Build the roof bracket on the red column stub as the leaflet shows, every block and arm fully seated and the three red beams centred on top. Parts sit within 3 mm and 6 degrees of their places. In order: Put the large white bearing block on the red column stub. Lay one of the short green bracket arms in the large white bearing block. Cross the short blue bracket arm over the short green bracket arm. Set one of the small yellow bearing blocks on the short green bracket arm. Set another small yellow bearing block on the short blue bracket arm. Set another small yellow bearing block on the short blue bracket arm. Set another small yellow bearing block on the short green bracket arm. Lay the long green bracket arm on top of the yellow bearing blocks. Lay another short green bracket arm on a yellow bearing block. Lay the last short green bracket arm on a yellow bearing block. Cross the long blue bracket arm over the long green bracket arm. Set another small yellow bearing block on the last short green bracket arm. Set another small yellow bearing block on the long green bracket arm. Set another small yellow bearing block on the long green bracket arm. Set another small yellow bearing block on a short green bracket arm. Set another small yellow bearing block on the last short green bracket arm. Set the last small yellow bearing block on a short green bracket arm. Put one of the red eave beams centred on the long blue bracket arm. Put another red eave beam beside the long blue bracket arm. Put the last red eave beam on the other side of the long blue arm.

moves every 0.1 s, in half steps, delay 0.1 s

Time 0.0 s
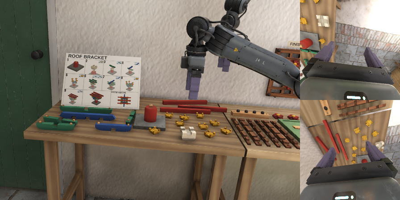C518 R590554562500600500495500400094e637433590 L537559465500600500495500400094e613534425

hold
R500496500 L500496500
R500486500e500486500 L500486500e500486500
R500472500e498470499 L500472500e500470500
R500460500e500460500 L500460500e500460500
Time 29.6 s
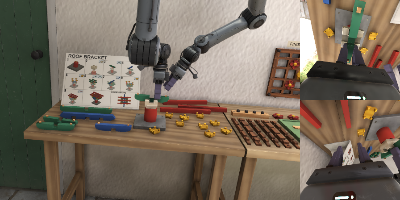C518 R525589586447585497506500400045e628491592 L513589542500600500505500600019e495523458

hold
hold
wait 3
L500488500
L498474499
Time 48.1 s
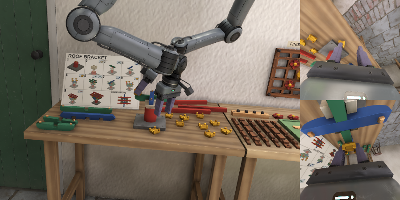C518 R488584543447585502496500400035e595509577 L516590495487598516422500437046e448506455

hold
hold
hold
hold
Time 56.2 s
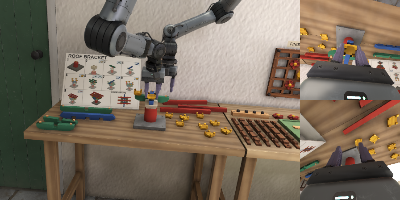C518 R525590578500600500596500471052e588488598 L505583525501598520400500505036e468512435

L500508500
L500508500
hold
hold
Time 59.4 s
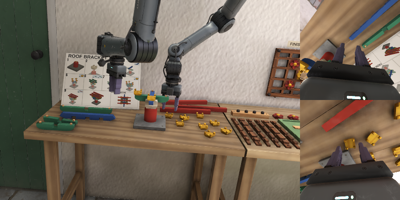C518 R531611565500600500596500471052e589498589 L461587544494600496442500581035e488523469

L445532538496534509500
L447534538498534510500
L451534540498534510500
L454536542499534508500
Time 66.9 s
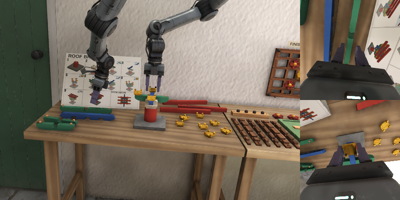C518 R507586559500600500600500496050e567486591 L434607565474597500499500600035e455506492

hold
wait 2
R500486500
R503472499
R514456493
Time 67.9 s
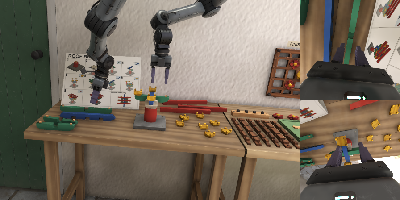C518 R517574554499600500600501497052e571482596 L434607565474597500499500600035e455506492

R589524459
R576546463500498500500
R566560467500496500500
R550576473
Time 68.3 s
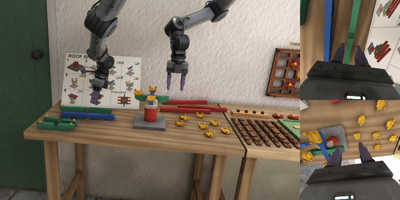C518 R535581545500600500600500499052e581487597 L434607565474597500499500600035e455506492

R536588482500498500500
R524588490500498500500
R513582495500496500500
R505570498e497516481
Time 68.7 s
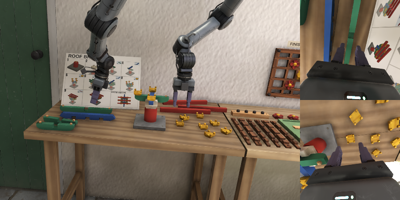C518 R542600542501600500600499501052e587495592 L434607565474597500499500600035e455506492

R503554499
R500536500499500502500
R500522500
hold
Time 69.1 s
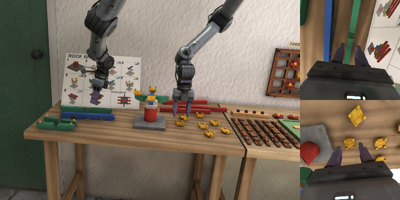C518 R543611541500600500600500502052e586498588 L434607565474597500499500600035e455506492

hold
R500500500
hold
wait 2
R498512499
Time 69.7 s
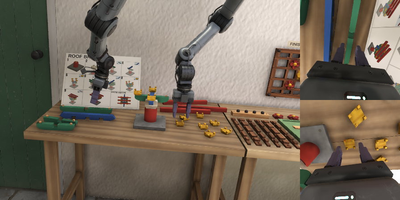C518 R543611541500600500600500502052e587499588 L434607565474597500499500600035e455506492

R498526499
R501536498
R503540499500500500460
R502532501500500500460
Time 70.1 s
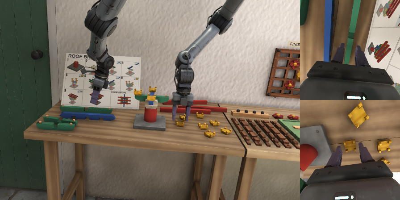C518 R542616541500600500600500502052e586501586 L434607565474597500499500600035e455506492

R500520500500500500460
R498510499
R500502500500500500460
R500500500500500500464
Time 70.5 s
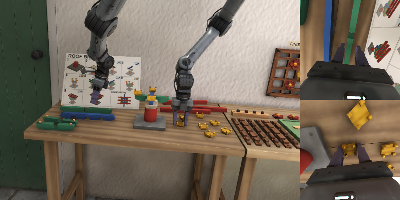C518 R543621541500600500600500502036e585503583 L434607565474597500499500600035e455506492

hold
R500500500
hold
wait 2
R500488500
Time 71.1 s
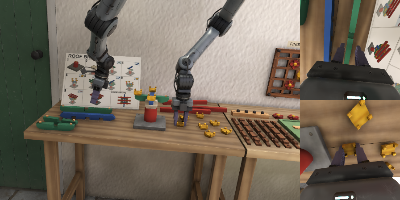C518 R543621541500600500600500502035e585503583 L434607565474597500499500600035e455506492

R500474500
R499452502
R500432500500502500500e508476532
R497416501500504500500e508472534
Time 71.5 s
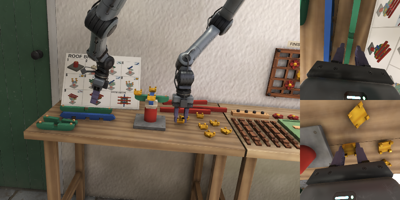C518 R543615541500600500600500502035e586500586 L434607565474597500499500600035e455506492

R494408500e505472528
R489410500501504498500e497474523 L500500500
R483418499e487478516
R474430500499502497500e476482510
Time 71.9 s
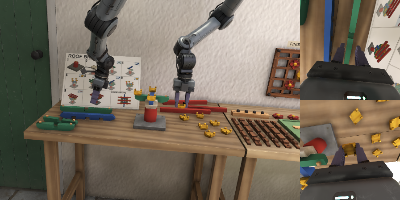C518 R541596541499600500600501499035e588494593 L434607565474597500499500600035e455506492

R466440499498502499500e467484506
R455452498500504500500e457486499
R447464497e443478496
R447476497500502500500e436468497
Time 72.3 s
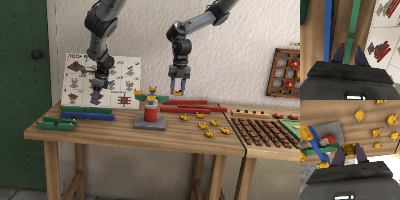C518 R534582541500600500600500497035e581490594 L434607565474597500499500600035e455506492

R452484500500502500500e441468497
R468502499e458480496
R481516499e476490494
R492518499
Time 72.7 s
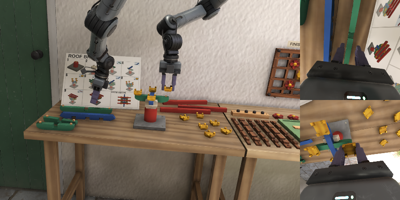C518 R524579541500600500600500496035e569484594 L434607565474597500499500600035e455506492

R497514501
hold
hold
R500500500
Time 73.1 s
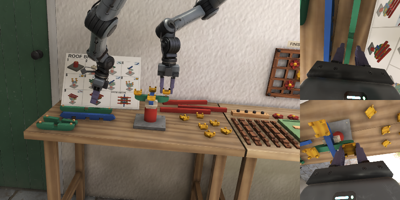C518 R523582541500600500600500496035e568485593 L434607565474597500499500600035e455506492

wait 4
R500502500
R502506501500502500500
R502508501
R502508501
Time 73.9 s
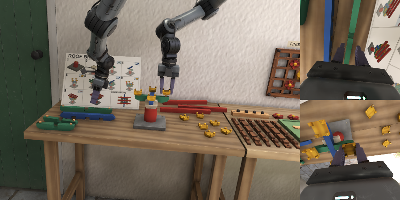C518 R523583541500600500600500495035e568485593 L434607565474597500499500600035e455506492

R500508500
R500508500
R500508500
R500508500
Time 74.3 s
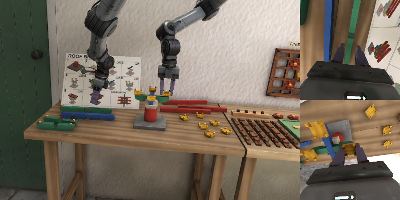C518 R523584541500600500600500495035e568486592 L434607565474597500499500600035e455506492

R500506500
hold
hold
R500500500500500500517
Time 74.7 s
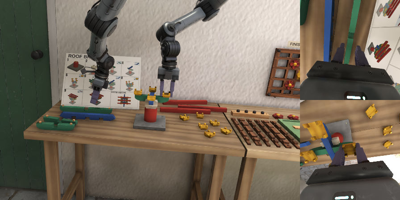C518 R523586541500600500600500495035e568486592 L434607565474597500499500600035e455506492

hold
hold
hold
hold
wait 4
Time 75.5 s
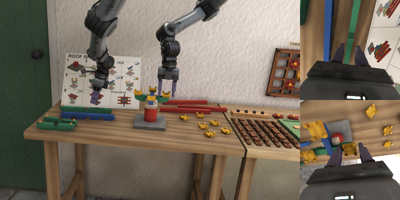C518 R523586541500600500600500495052e568486592 L434607565474597500499500600035e455506492

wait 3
R500488500 L498510499
R502476501 L494520500
R507464499500508500500 L491530501
R516458494500518500500 L491536501
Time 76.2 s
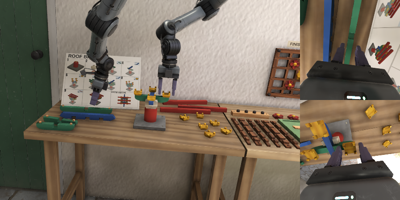C518 R523583541500600500600500495052e569485593 L433610565474597500499500600035e456506494

R529466488500524500500e502484512 L491538501
R543480481500526500500e499482513 L491534501499500502466
R558496476501530498500e514500508 L493524501
R567508476501532498500 L496514498
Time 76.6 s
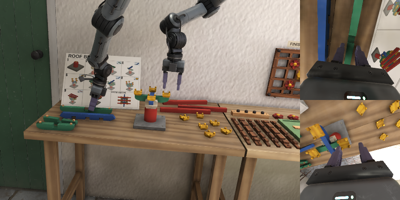C518 R529576539499600500598500478052e570482596 L431618565474597500499500600035e460505501

R568516472500534500500
R566522471500534500500 L500502500
R565524473500534500500
R567526476500534500500
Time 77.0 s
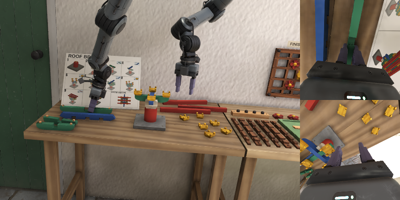C518 R544579533500600500589500454052e578488595 L430619565474596500499500600019e462504504

R567526474500534500500
R565524473500534500500
R563524474498534499500e552520494
R562524476500532500500e552516494
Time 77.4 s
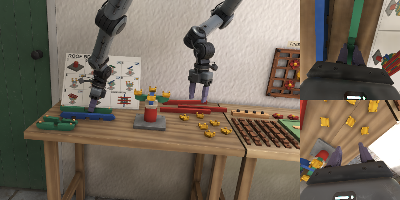C518 R559585527500600500573500432052e590495593 L430619565474596500499500600019e462504504

R554520479500528500500e548514494
R544516484500522500500
R528510490500514500500
R516504492500508500500
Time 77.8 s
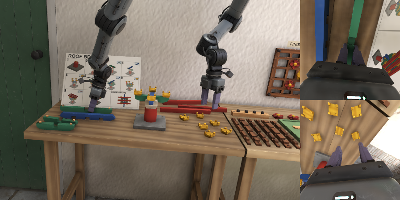C518 R571589522500600500557500418052e600498591 L430619565474596500499500600019e462504504

R508502497500504500500
R503502499
hold
hold
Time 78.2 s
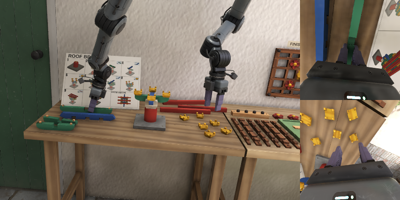C518 R573590521500600500553500415052e602498591 L430619565474596500499500600019e462504504

L503490499
L506476500
L513452501
L520430500
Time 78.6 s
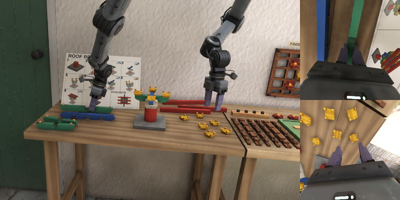C518 R573590521500600500554500416052e602498591 L431617565474596500499500600019e460505500

L524416499501502498500
L530408500
L541408496
L551416491
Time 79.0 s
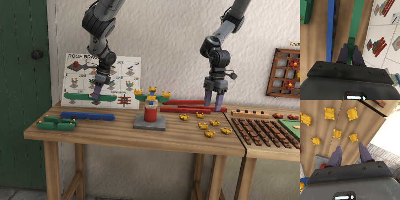C518 R573590521500600500554500416052e602498591 L437599565474597501500499600019e454507488

L563428485497502501500
L574438483e573542481
L585452479500502500500e602550474
L590466473e610548466
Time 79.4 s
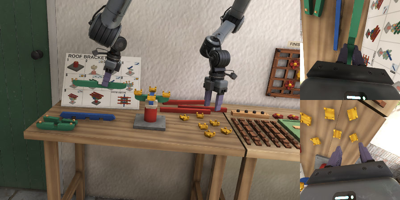C518 R573590521500600500554500416052e602498591 L450582562474596501501500600019e463513482

L591474469e602536465
L595478470
L595480470498502499500
L595482470
